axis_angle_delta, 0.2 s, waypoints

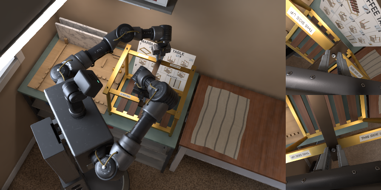R 437 83 381, 0 0 -100, 60 -80 0, 19. L 681 291 382, 0 0 -100, 96 -28 0, 19. Base. Camera -25 -571 1849, 28 40 -87, 87 -49 5

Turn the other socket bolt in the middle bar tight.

right position: 0.0 -0.1 0.0; rotation: 0.00 0.00 1.00 28.5
left position: 0.0 -0.1 0.0; rotation: 0.00 0.00 1.00 29.0
base: 0.0 0.0 0.0
